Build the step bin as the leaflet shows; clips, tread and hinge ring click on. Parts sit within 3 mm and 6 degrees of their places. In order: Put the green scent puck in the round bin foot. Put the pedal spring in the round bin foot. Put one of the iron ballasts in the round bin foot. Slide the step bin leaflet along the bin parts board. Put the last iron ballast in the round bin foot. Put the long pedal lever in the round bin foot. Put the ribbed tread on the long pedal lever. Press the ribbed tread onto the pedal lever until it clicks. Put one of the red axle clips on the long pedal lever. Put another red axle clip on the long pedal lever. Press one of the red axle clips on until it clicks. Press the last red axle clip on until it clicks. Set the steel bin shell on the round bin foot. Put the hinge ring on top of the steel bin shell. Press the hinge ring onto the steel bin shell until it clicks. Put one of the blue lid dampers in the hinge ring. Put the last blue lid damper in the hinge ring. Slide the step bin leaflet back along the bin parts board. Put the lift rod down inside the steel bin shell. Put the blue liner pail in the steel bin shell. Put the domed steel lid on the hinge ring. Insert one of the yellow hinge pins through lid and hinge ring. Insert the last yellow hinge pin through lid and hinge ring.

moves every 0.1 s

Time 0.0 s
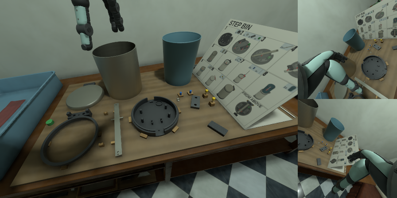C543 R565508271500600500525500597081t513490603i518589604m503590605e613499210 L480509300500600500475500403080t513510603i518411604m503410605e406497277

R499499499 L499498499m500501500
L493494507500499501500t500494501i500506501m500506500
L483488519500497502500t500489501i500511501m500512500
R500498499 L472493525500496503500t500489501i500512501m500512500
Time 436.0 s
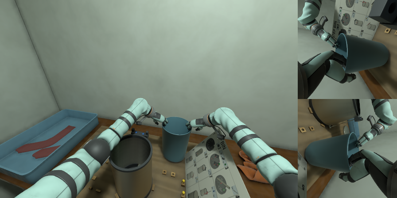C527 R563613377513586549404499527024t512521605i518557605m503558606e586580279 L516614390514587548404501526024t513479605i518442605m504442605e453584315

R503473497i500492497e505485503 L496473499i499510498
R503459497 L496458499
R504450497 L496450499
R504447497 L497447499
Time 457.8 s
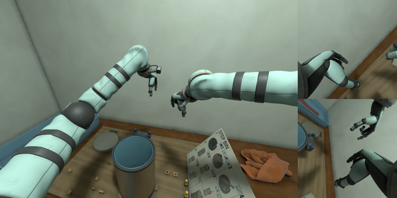C526 R531569359514596523456486588041t513503605i513575606m505537563e585518274 L504555381508600497465500406040t513497604i513425605m505463563e443550321

L493499499 B494534495
B492540495
B491546494
B491551493
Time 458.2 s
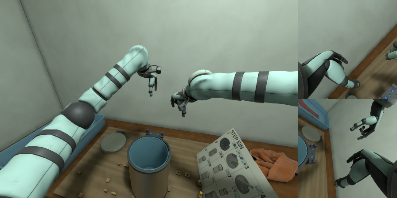C527 R532569359514596523456486588041t513503605i513575606m505537563e585518274 L505555381508600497465500406040t513497604i513425605m505463563e443550321

B490555492
B489559492
B488563492
B488566491
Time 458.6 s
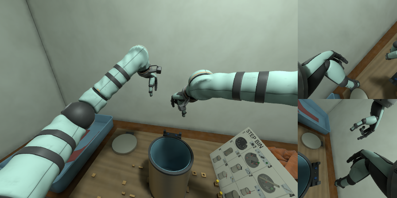C527 R532569359514596523456486588041t513503605i513575606m505537563e584518274 L505555381508600497465500406040t513497604i513425605m505463563e443550321

B488568490
B488569490
B487569491
B487569491
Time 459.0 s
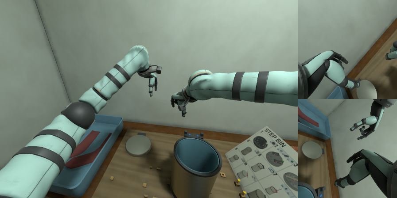C527 R532569359514596522456486589041t513503605i513575606m505537563e585518274 L505555381509600497465500406040t513497604i513425605m505463563e444550321

B488568491
B488566491
B488564491
B489561491
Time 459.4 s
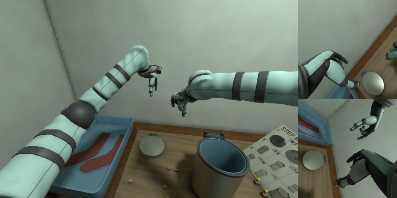C527 R532569359514596522456486589041t513503605i513575606m505537563e589518274 L505555381509600497465500406040t513497604i513425605m505463563e448550320

B490557492
B490553493
B491547494
B492541494
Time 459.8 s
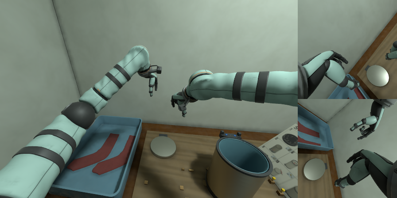C527 R532569359515596522456486589041t513503605i513575606m505537562e589518274 L505555381509600497465500406040t513497604i513425605m505463563e448550320

B493536495
B494530496
B496523497
B497516498
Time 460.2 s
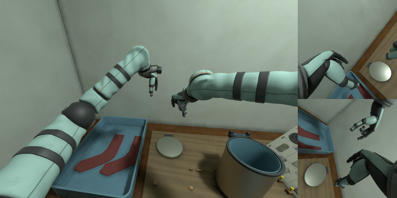C527 R533569359515596522456486589041t513503605i513575606m505537562e588518274 L505555381509600497465500406040t513497604i513425605m505463563e446550321

B498509499
hold
hold
hold
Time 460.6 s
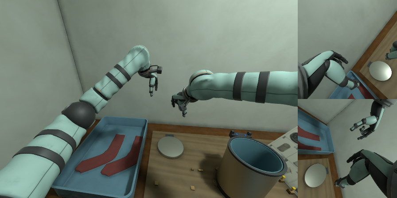C527 R533569359514596522456486589041t513503605i513575606m505537563e586518274 L505555381509600497465500406040t513497604i513425605m505463563e445550321

hold
hold
hold
R499502499e502509503 L499502499
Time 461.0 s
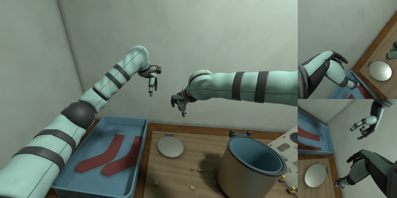C527 R532569359514596522456486589041t513503605i513575606m505537563e585518274 L505555381509600497465500406040t513497604i513425605m505463563e444550321

R501508499e505519506 L501508499e501508502
R502515499e507528507 L502514499e500515503
R502520499e507533508 L501519499e499520504
R501524500e507535508 L500524499e498523505
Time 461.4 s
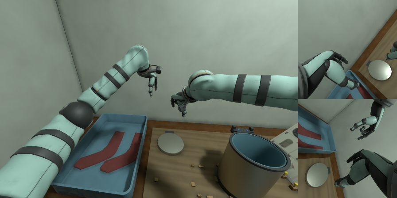C527 R531570357514596522456486589041t513503605i513575606m505537562e587522274 L504556379508600497465500406040t513497604i513425605m505463563e442550320

R500522500500500500500e506532508 L500523499e498522505
R499518498e505527506 L499518499499500500500e499519504
R499516498e504525506 L499516498e500518505
R500517498e504527507 L500517498e499520505
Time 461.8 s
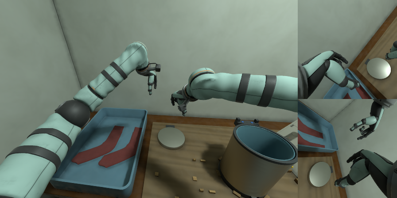C529 R531570354514596522456486588041t513503605i513575606m505537563e589526273 L503557376508600496465499406040t513497604i513425605m505463563e440551318

R501519498e504527507 L501518498e498520506
R501519499499500500500e504527507 L501518499e498520506
R500519499e505529508 L500519499e498521506
R500517499e505526507 L500517498e498519506
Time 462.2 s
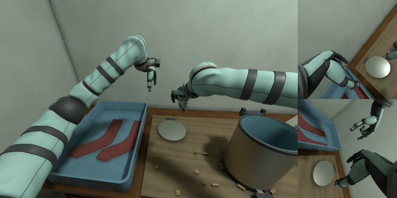C531 R529569349514597521455487589041t513503605i513575606m505537563e590526271 L502555371508600496465499406040t513497604i513425605m505463563e436548315

R500517498e505526507 L500517498e497519506
R499518497e505528508 L500518497e497520507
R500518498501500500500e505529508 L500517497e496519507
R500515499e505528508 L500514498e496516507
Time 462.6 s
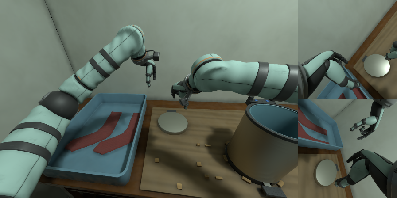C534 R527565343514596522455486588041t513503605i513575606m505537563e591525268 L500552365508600496466499406040t513497604i513425605m505463563e432544312

R500509498e504524507 L499508498501500500500e497511506
R500502497e502516505 L499501497e496503502
R500497496e501507502 L500497496
hold
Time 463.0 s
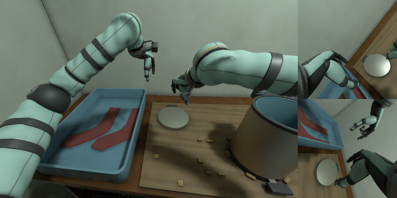C535 R526561339514596522455486588041t513503605i513575606m505537563e592527267 L499548362508600497466500406040t513497604i513425605m505463563e429541310

hold
L500501499
hold
R505509506500504502500 L501511505
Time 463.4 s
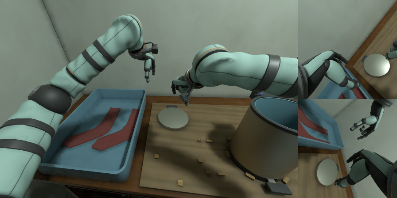C535 R526562340514596522455486588041t513503605i513575606m505537563e592527268 L499548362508600497466500406040t513497604i513425605m505463563e430541311

R514521512499510504500 L503527510
R520531517497514505500 L504540515
R523536521496516506500 L505546517
R524537522497516506500 L505548518
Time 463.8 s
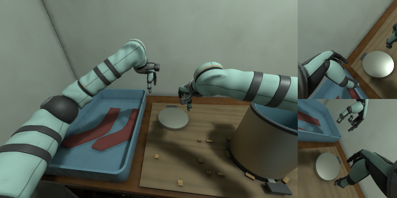C535 R535577349510598515477488597041t513503605i513575606m505537563e593534269 L501567370508600496466500406040t513497604i513425605m505463563e431551312

R524537522498516506500 L505548518
R524538522497517507500 L505548518
R524538522497517507500 L505548517
R524538522497517506500 L505548517
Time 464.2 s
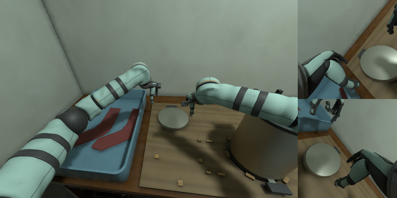C535 R546594359502600508504492600041t513503605i513575606m505537563e591545272 L503590378508600496466499406040t513497604i513425605m505463563e435562312

R523538522497517506500 L505547518
R521537520498516506500 L505546517
R518534517498515506500 L504544515
R513529511498513505500 L503537511
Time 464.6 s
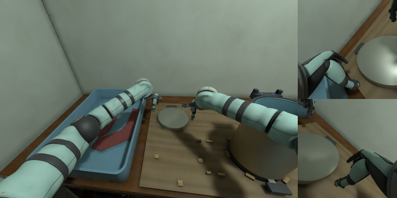C535 R555610368494600504528498596041t513503605i513575606m505537563e584556276 L505610386508600496466499406040t513497604i513425605m505463563e443571311

R506525505499510503500 L502527505
R503517503499506502500 L502518502
R501506500
hold
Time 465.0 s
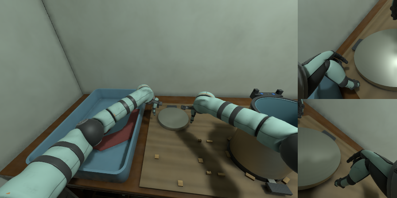C535 R556617369492600503535501594041t513503605i513575606m505537563e580560277 L505617387508600497466500406040t513497604i513425605m505463563e446574309

L500497498500501500500
L500498498
hold
hold
R501503499 L501504499
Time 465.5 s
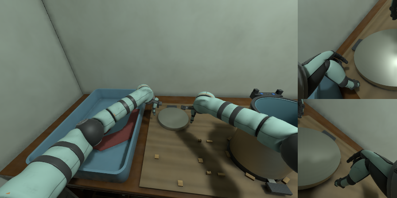C535 R555617369492600503535500594041t513503605i513575606m505537563e580560277 L505617387508600496465500406040t513497604i513425605m505463563e446573309

R502512501501499500500 L501513500501499500500
R501517502 L502517499
R498516500e489508503 L502516498
R497511499 L503511497
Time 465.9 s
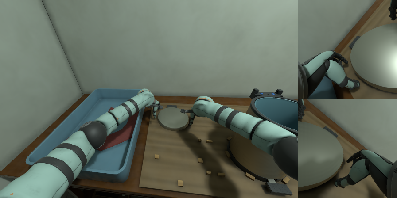C535 R556623370492600503534500594041t513503605i513575606m505537563e577563277 L506624387508600497466500406040t513497604i513425605m505463563e448576308

R495506500 L504506496
R494502500 L505502496
R494500499 L505500496
R494499499 L505498496
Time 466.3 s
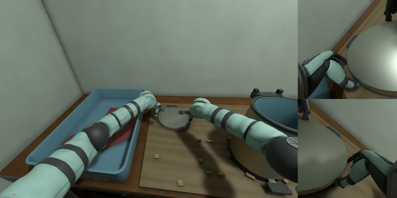C535 R553626371492600503534500594041t513503605i513575606m505537563e574565278 L508626387508600497466500406040t513497604i513425605m505463563e450577308

R495498500 L506498495
R495498499t501501500i500499500m500500499 L505498495
Rm500500498 L504498496
R496498498 Li502501501
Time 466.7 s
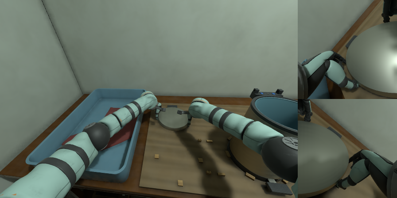C535 R553626371492600503534500594042t509502604i511576605m505537562e572565278 L509626386508600497466500406041t510497604i511424605m505463563e451577308

Ri502498500m500500498 Lt503500500
Li503502501
R496496499 L502496497t505499501
R496493499 L502492497i504502501
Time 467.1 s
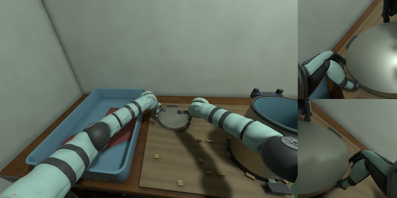C535 R552625371492600503535500594042t508502604i511575605m505537560e572565278 L509626386508600497466500406041t510497604i511423605m505463563e451577308

R496490498 L503490496t505499501i504502501
R496488497 L503489496t503499501i503502501
R496490497 L503490496t502498500i502503500m500500498
hold
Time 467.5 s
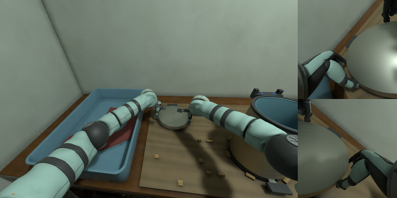C535 R552622371492600503535500594042t508502604i510575605m505537560e573563278 L509623386508600497466500406041t511497605i511424605m505463562e450576308

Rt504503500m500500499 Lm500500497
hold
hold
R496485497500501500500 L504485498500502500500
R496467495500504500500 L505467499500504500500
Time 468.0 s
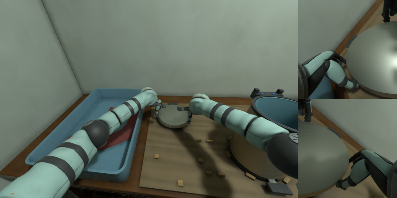C535 R552619371493600503536500593041t508503604i510576605m505537559e574562278 L509619387507600497465500406041t510497604i511424605m505463559e450575308

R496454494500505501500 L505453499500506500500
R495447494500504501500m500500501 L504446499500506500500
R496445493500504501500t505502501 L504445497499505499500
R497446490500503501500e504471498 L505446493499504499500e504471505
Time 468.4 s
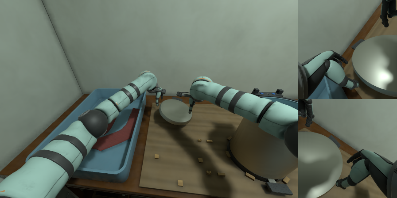C535 R551600369492600504542500591040t510504604i512574605m505537560e578551278 L511600387507600496459500409040t511496605i512425605m505463559e451565311

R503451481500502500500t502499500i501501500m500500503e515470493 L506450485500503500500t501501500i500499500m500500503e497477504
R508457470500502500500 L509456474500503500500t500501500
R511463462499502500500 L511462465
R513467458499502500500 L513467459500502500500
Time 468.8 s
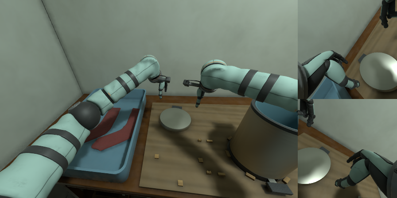C535 R554581358492600504545500589040t512503604i513575605m505537562e589538272 L515581377507600496455500411040t512497605i512424605m505463562e446558312

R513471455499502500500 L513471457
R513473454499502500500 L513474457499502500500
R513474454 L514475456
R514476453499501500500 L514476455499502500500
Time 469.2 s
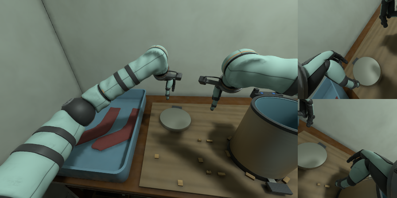C535 R560568336492600505548499588041t512503604i513575605m505537562e603528260 L521568356507600496453500412040t512497605i512424605m505463562e443554312

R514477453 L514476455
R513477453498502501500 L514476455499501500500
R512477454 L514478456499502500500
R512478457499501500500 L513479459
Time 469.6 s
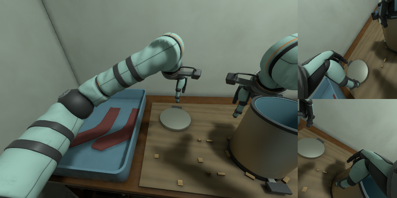C535 R565560318492600505549500587041t512503604i513575605m505537562e612521245 L527560340507600496451500413040t512497605i512424605m505463562e444547313

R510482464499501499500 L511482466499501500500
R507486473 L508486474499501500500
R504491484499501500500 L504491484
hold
